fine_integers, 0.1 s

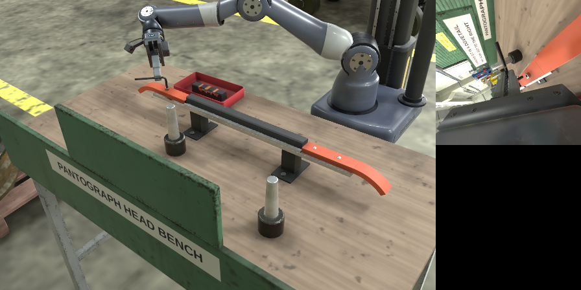R 523 -422 150, 59 67 -46, -33 -32 -89, 5. Base. Camera 1292 498 744, -60 -54 -59, -64 76 -5
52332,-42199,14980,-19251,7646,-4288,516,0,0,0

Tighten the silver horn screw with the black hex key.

52033,-42544,14780,-19005,7578,-4320,0,3,25,3
